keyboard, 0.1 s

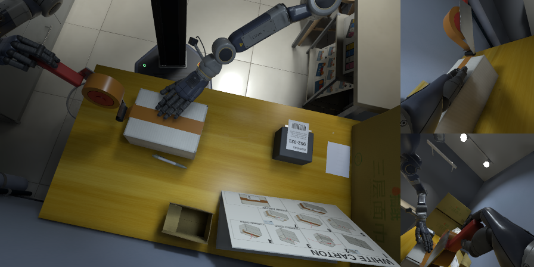R -346 585 361, 84 50 -23, 48 -87 -13, 16, tips 12 30 124, 24 60 125, 8 62 126, -11 43 56, -22 42 51. L -13 815 372, -19 97 -16, 73 25 63, 29, tips 55 -104 74, 27 -144 97, 5 -151 105, -17 -145 98, -40 -123 85. Base. Camera 1645, 7 95 29, 100 -7 0

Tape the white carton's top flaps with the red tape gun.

R> a12 f6 w3 k1 l2 x15 L> f4 x13
